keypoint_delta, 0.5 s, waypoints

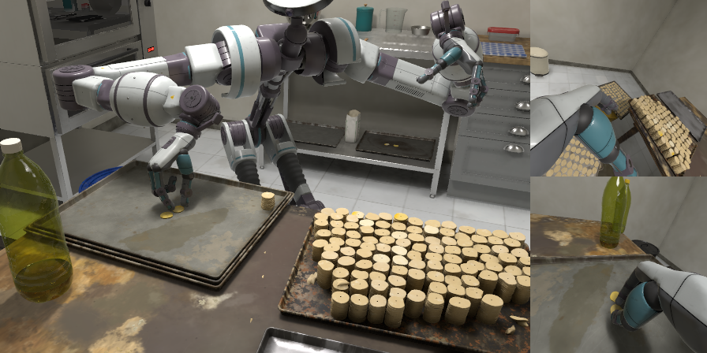R -218 601 1055, 17 94 -29, -86 0 -51, 4, tips 21 41 153, 24 76 155, 9 55 92. L 484 379 1268, -59 58 -56, -78 -23 58, 119, tips 21 13 152, 30 -130 154, 6 -130 154. Camera 633, 0 45 89, 100 0 0

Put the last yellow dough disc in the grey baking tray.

R516470497504501502496500497t500500500i500500500m500500501 L500500500
